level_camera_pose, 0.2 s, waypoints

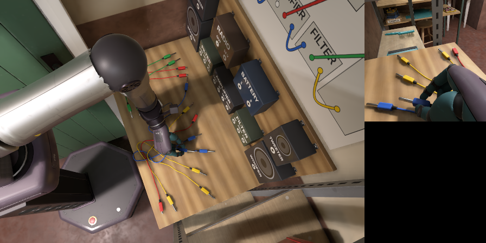R 30 852 163, 64 76 -10, -16 0 -99, 1, tips 16 36 125, 16 59 126, 7 45 63, -10 43 56, -22 42 51. Base. Camera 892, 4 95 30, 100 -4 0
R508713291564576490484500401001t500500500i500500500m500500500r500500500l500500500 B500500500

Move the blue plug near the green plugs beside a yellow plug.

R509717286561576479467501406000t501510497i501490497r500499500l501499501
